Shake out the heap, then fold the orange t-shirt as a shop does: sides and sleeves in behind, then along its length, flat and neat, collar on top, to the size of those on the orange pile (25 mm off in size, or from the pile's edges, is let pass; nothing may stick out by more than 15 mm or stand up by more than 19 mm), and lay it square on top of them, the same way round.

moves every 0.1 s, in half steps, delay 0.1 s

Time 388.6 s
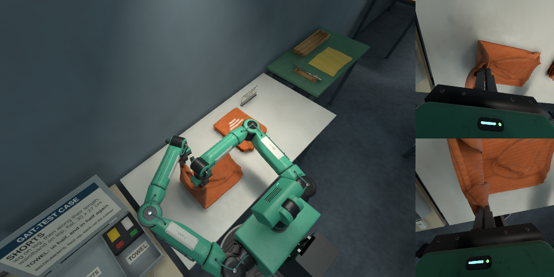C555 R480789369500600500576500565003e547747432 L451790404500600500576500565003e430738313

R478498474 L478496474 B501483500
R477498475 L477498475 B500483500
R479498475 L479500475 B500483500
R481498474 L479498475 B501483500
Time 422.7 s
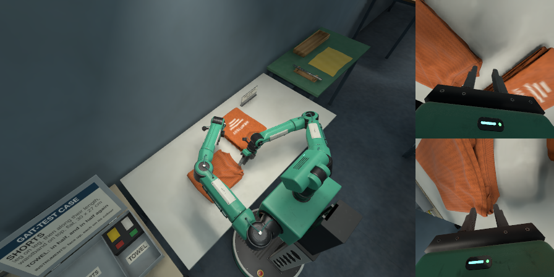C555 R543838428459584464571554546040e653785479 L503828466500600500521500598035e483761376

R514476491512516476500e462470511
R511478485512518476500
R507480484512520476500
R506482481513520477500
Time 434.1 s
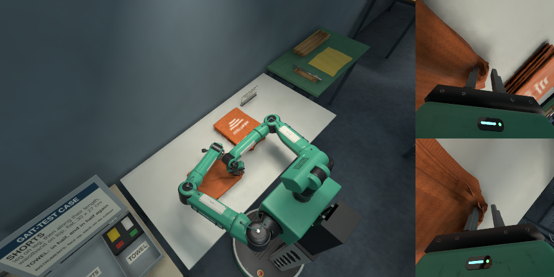C555 R542851417541591503591458508030e592783470 L505852457509591540519459589030e463777354

hold
hold
R501496499500500503514 L501496499497500503514
R501492499500500508500 L501492499493500502500
R501484499499500513500 L501486499487500502500
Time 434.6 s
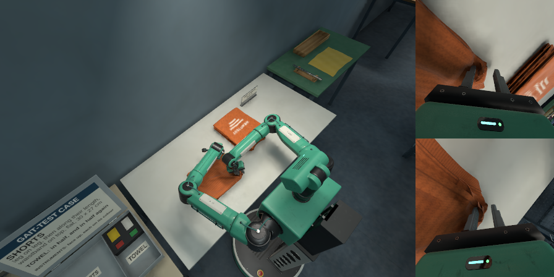C555 R542850417539592503592461508044e593782471 L505851457508592538519461590044e464776355

R501478499499500518500 L501480499483502503500
R501480499498500523500 L501478499479502505500
R504482498498500526500 L500480500475500507500
R504486498498500528500 L501484501472500507500
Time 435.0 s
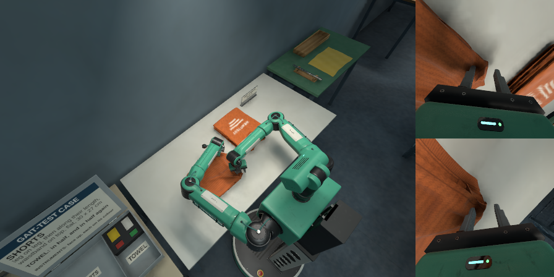C555 R542846417523597502597477508044e600780474 L504847457505597523521476595044e468771361

R501490499498500531500 L504488501469500507500
R504492498497500533500 L504490501468500508500
R506492497497500533500 L504490501468500508500
R506492497498500531500 L504492501471498508500
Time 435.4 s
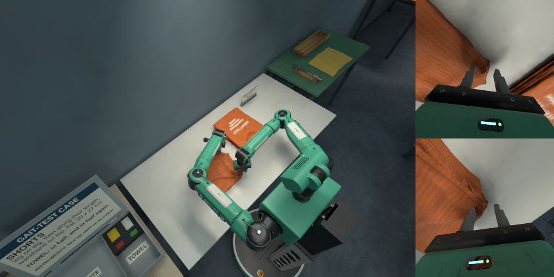C555 R543844417499600500600501508044e612780478 L505845458500600499522501598044e478769372

R504494496498500528500 L503494500472498507500
R504496496497500524500 L503494500476500505500
R506498497498500520500 L503496500482500505500
R504498498500500514500 L501496499486500503500
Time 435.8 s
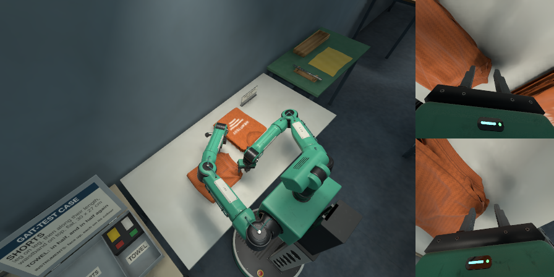C555 R544843417480598498598520508044e623783480 L505844459495598481521520596044e490769381

R500498497500500508500 L501496499490500502500
R498498496499500504500
hold
hold
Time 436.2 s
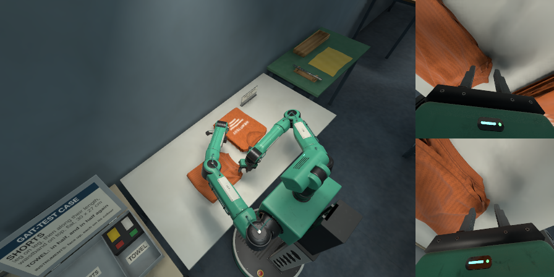C555 R544843417476597498597524508044e626783480 L506844459495597476521524595044e493770383

hold
hold
L498498496
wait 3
R497502497500500500503 L500502494500500500503
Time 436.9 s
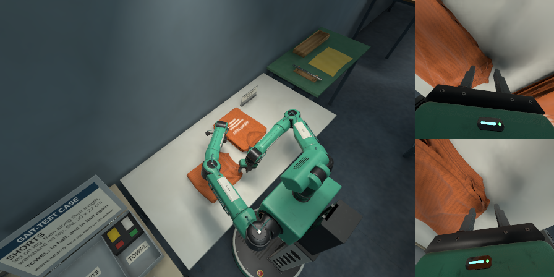C555 R544843417476597498597524508044e626783480 L505844459495597476521524595044e493770383

R491506497 L498506493
R487510496 L495510490
R484514496 L495514490
R489520498 L496520493
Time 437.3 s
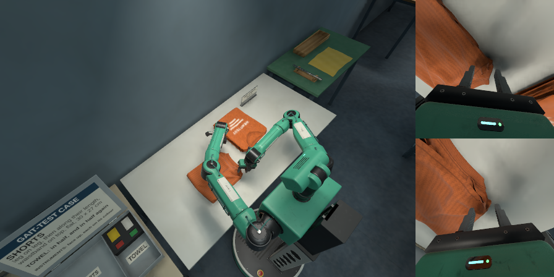C555 R542845417476597498597524508047e623785479 L505846458495597476521525595047e492771382

R496522499e494506497 L498522496
R501524499 L501524496
R500522497 L500522497
R500518497 L500516497
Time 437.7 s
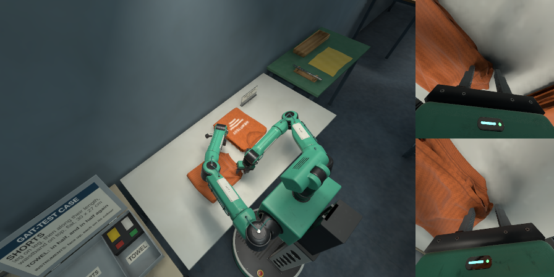C555 R541850417476597498597524508047e623787479 L504852457495597476521525595047e493774382

R500510497 L500510497
R500504497
L501500499
hold
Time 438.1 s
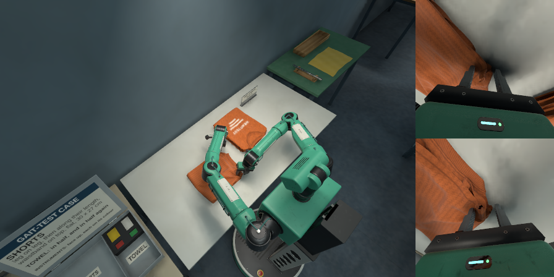C555 R541853417476597498597524508047e623788478 L504854458495597476521525595047e493775382

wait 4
R500498497
hold
hold
hold
R500500497 L500500494
R500502497500500500488 L500502494503500500489
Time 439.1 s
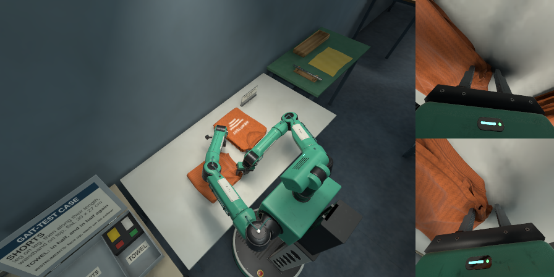C555 R541853417476597498597524508047e623788478 L504854458495597476521525595047e493776382

hold
L500498497500500500500
L500500497
R500500497
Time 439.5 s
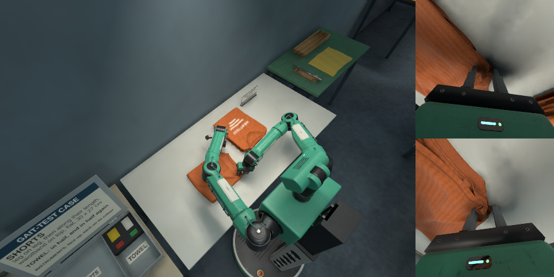C555 R541853416476597498597524508035e623788478 L504855457495597477521524595036e493776382

R498502496 L501502496
L498502496
R499502499 L498504496
R499502499
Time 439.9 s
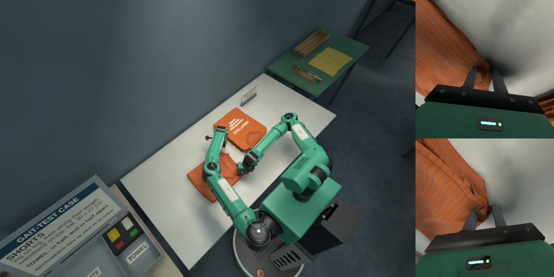C555 R540854416476597498597524508035e623789478 L504856457495597477521524595036e493776382

R500502497
hold
hold
L501502496
R499502499
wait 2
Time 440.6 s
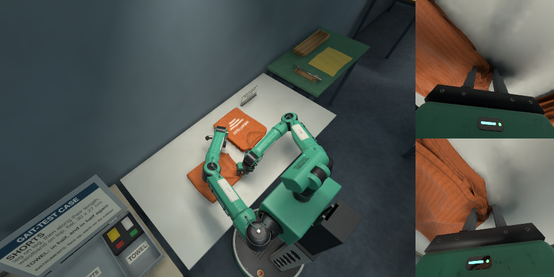C555 R540854416476597498597524508035e623789478 L504856457494597477521524595036e493776382

L500502497
hold
R500502497
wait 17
R500504497
hold
R500502497
hold
hold
hold
hold
hold
hold
hold
hold
hold
hold
R500504497
R500502497500500500490 L500502497500500500490
hold
hold
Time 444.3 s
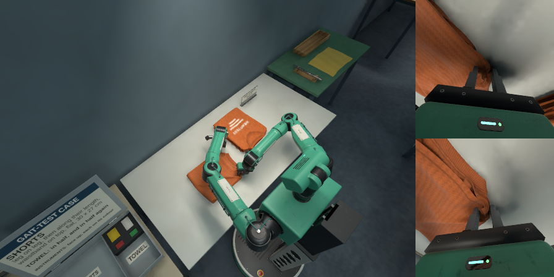C555 R540854416475597498597525508026e623789478 L504856457494597476521525595027e493776382

R500504497 L500504497501500499497
hold
R501502499 L500502497
R501502499501500499490 L500502497500500500490
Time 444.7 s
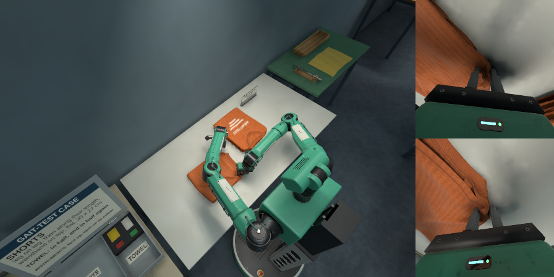C555 R540854416475597498596525508026e623789478 L504856457495597476521524595025e493776382

R500504497501500499490
R500502497501500499490 L501504499503500500497
R501504499
R501504499499500499497 L500502497
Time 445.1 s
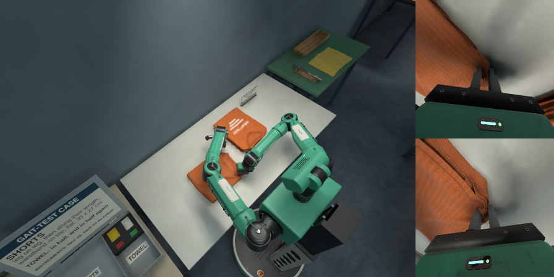C555 R540854416475597499596525508017e623789478 L504855457495597476520524595016e493776382

hold
R503504497500500497492 L501502499500500500492
R503504497501500499492 L500502500500500500492
R503506500501500499495 L499504499501500499495
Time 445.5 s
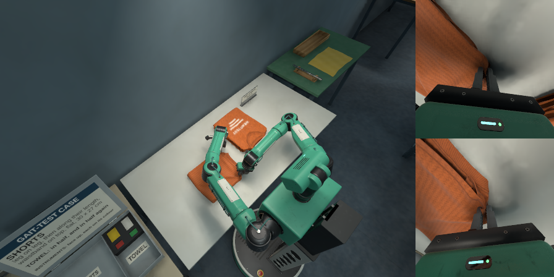C555 R540854416475597498596525508010e623789478 L504855457494597476520525595010e493776382

R504504498500500497495 L500504497501500499495
hold
hold
L501502499
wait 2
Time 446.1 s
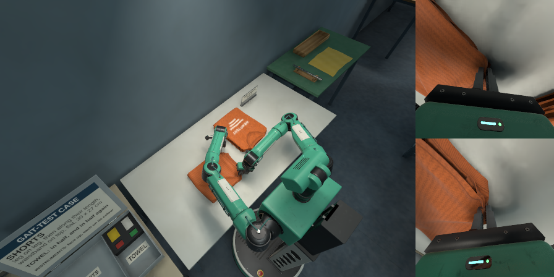C555 R540853416475597498596525508008e623789478 L504855457495597476520524595008e493776382

hold
R501500499503500497500 L500500497501500499500
R501496499506500497500 L500494497501502496500
R503490497507500496500 L500488497503502491500
R501480496511498494500 L500480497502502489500
R498472496515498495500 L500472497502502486500
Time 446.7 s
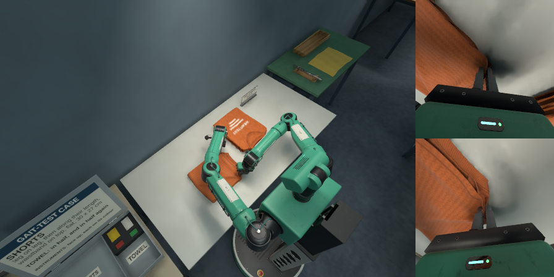C555 R540852417477597502597523509007e619787478 L504853457499597477522523595007e491775381

R497468494514498497500 L498468496501504484500
R496466493515496498500 L497466494500504486500
R496464493514496500500 L496464493500504486500
R496466493514496500500e467474497 L496464493498502485500
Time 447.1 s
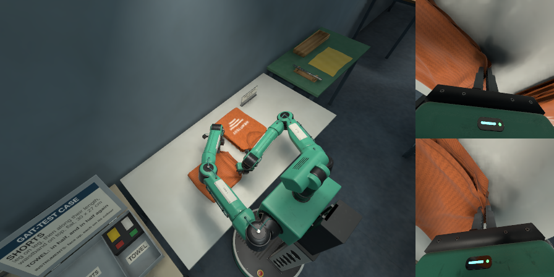C555 R539845416479597513597520514007e612783477 L504846457509597477527520594007e487773379

R494466495514496500500e466472496 L496466493500502486500
R496470493513498498500e469476495 L496470493498504487500
R496474493511498500500 L496476493498504490500
R498482496508498500500 L500482494498502493500
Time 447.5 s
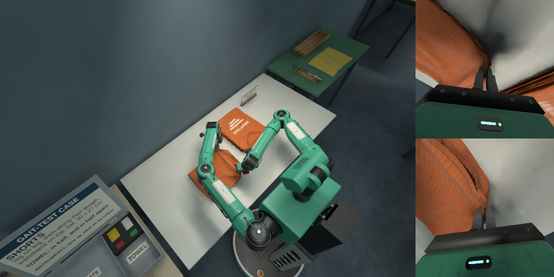C555 R538838415479595521597517518007e605778476 L503840456518595475531518593007e486771378

R498488496 L500488494500500494500
hold
L500496497
hold
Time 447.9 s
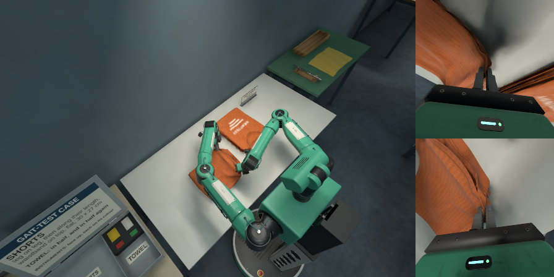C555 R538836415479595524597517519007e604777476 L502838456521595475532517593007e485771377

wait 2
R501498499501498501500
L501498496500502500500
R500496497 L500496494
R498492496501498499500 L498492496501502499500
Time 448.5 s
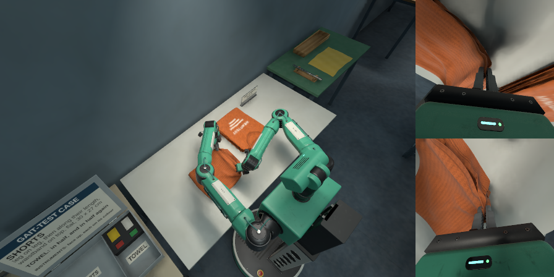C555 R538836415478595524597517520007e604777476 L502837455521595475533517593007e485771377

R497486494504498498500 L498486496501502496500
R497482494507496498500 L497482494501504496500
R498480493507494498500 L496478493501504493500
R497476492508494497500 L494474492501506493500
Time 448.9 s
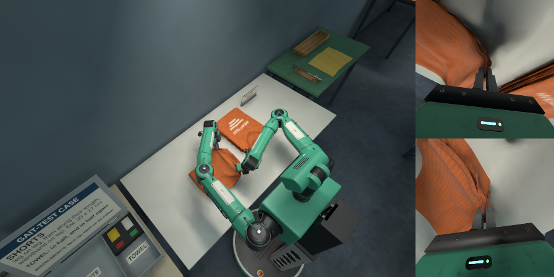C555 R537833414479594527596516522007e601774475 L502835455523594475535516592007e484770376

R494472492508492497500 L493472490503506491500
R493466493511490497500 L494468492502508489500
R494464492513490495500 L493464490502508489500
R494460492513490495500 L491460489502510489500
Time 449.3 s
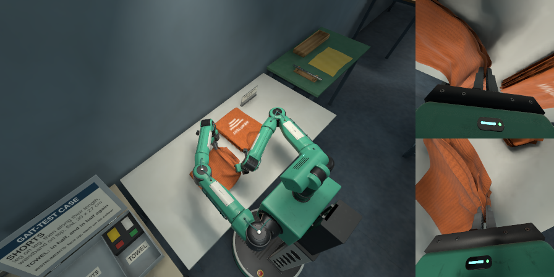C555 R536827413479592532595511529007e595769473 L500828454529593475541511591007e481768374

R491456492513488495500e471450490 L491458489502510486500
R490454490513488495500e468426481 L490454490502510486500
R491452489514488494500e470422480 L490450490505512486500
R488446489512486492500e477424481 L490448488505512488500
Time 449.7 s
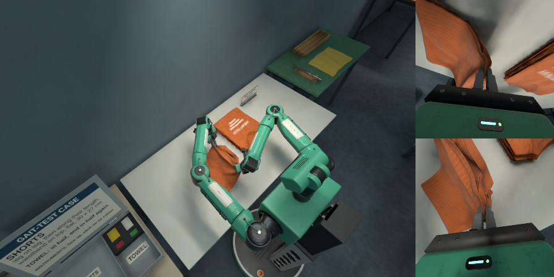C555 R534818411479589540592504538007e588755469 L498819452536590475549505587007e479766373

R485446489508486494500e484420477 L487446488505510491500
R485444486507486493500e488432481 L487444488508510491500
R484442488507488490500e490454485 L487442488508512491500
R484440491507486490500e495446482 L485442489507512493500
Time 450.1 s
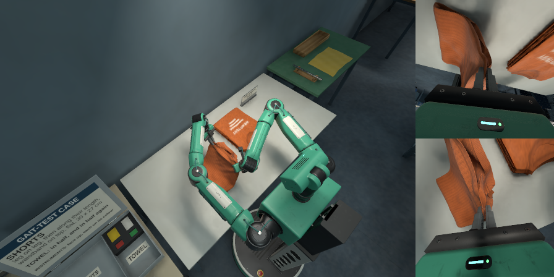C555 R531806409480588544588496548007e584740465 L495807450541588477556496583007e476760370

R487438496508486491500e505424477 L484440491508512491500
R489436500507484493500e514434483 L481436491510508493500
R490434505505482491500e518456492 L477432492510500495500
R489434512503482491500 L474432495508494497500
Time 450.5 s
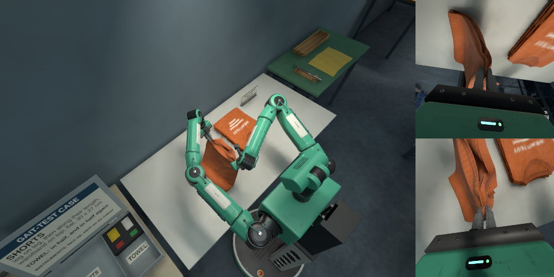C555 R528792409481587546581488557007e586726461 L490794448544587480561487579007e473754367

R486434517503482491500 L470434500507492498500
R487438523503482491500 L468438503508490500500
R484444526503480491500 L468444503510488498500
R483452530505478494500 L466452501508482497500
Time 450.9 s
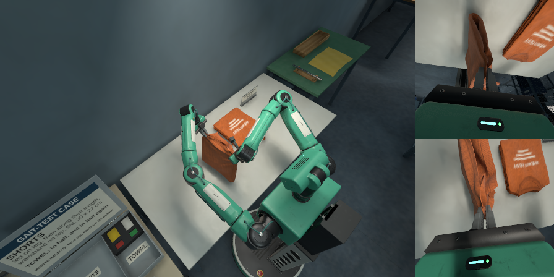C555 R525778413481587545571481568006e592721462 L483780449546588488555482582007e472748365

R484458540507474496500 L462458503508472497500
R486464550507472496500 L462464506508466497500
R488466560507472498500 L461466504508464497500
R491470563507472498500 L463470504507466498500
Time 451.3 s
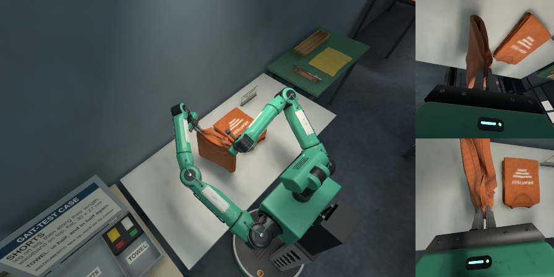C555 R521770423475586544555475579006e601721466 L474771450549587504535475590007e468745359

R491472568507472498500 L461470504506466497500
R490476567507472498500 L465474505507466496500
R485480566507472498500 L466480507508464497500
R480482563507472498500 L466482504508464500500
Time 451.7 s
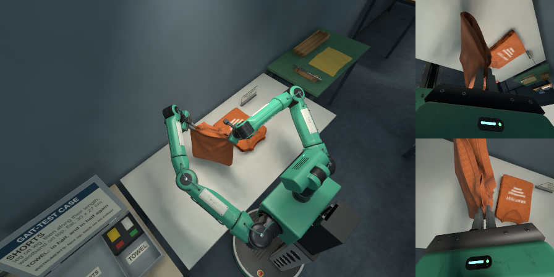C555 R518764439467584542537470588006e611724471 L466766452548585522509470595007e464744353

R477484560508472500500 L469482501508466500500
R475484562509472503500 L472484501507466498500
R475486562507474504500 L473486502507466498500
R472488562506474503500 L473486502507466498500
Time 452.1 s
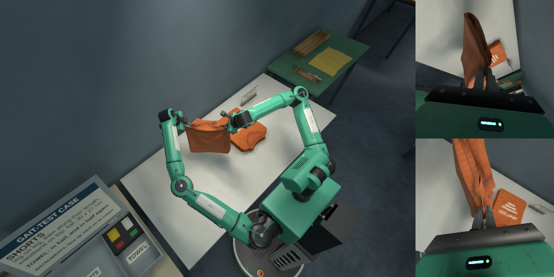C555 R512761453458582539518465592006e618729475 L458762453541583538484465592007e459743345

R471490560506474503500 L475488501508468500500
R471490558507474504500 L476490502508468500500
R471492555507474504500 L479492505507468498500
R469492553506476503500 L482492505507470498500
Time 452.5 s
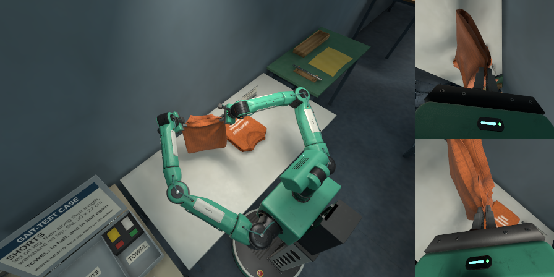C555 R505759466449579533500461592006e621734477 L452761454530580552461461583007e456743339

R469496548506478503500 L483494506507472498500
R466496545507478504500 L485494508508472500500
R468498544506482505500 L486496509507474501500
R470496541504484504500 L486494509506478503500
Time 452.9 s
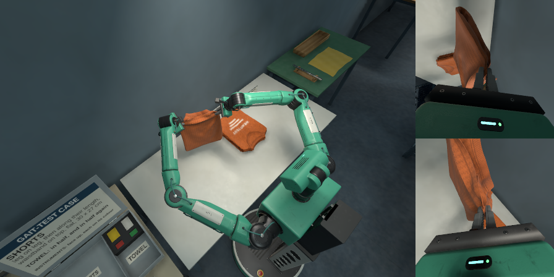C555 R498758478443577528485457589006e619738478 L449760456518577561444457571006e454743335

R472496539504484504500 L488494508506480503500
R472496536503484506500 L488496508506480500500
R474496533503486506500 L489498506506480500500
R477498531504488504500 L492498506504482501500
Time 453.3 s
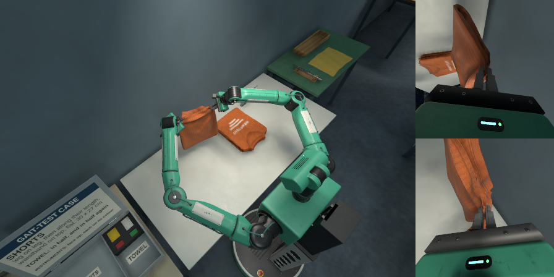C555 R491758487437574522476455586006e616741478 L445760459508575566434454560006e454742333

R477498528504488504500 L492496506504482501500
R477496525503488503500 L490494505504484501500
R480498522503490503500 L492496503504486501500
R482498519503490503500 L494496503504488501500
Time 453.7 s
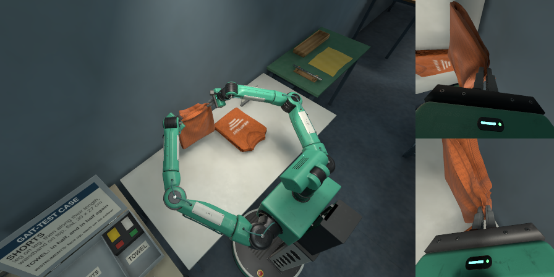C555 R485758493434573518470452582006e611744477 L443759461499573569428452550006e454740333

R486496515503492503500 L496496502503490503500
R489496512502494504500 L496496502501490501500
R490496510 L499498501503492500500
R493498507501496501500 L499498501503494500500
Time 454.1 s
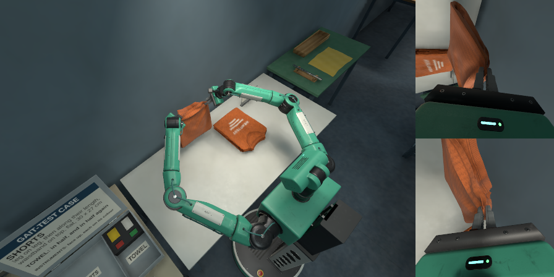C555 R482758497431571515467450580006e609745477 L442759462493571570424450543006e454739333

R496498502
R499498501
hold
hold
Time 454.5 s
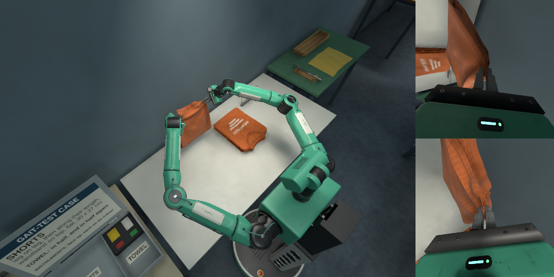C555 R481758498431571514465450579006e608746477 L441759462491571570424450541006e454739333

hold
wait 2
R504496498
L504498498
hold
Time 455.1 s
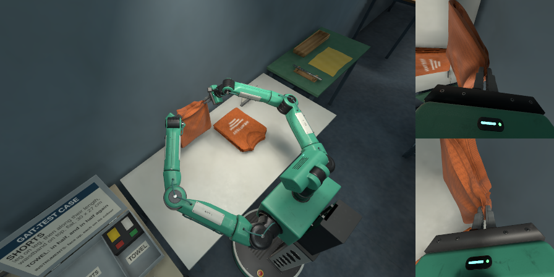C555 R481757498431571515466450579006e608746477 L441759462491571570424450541006e454739333

hold
hold
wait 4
B500499500
B500493500
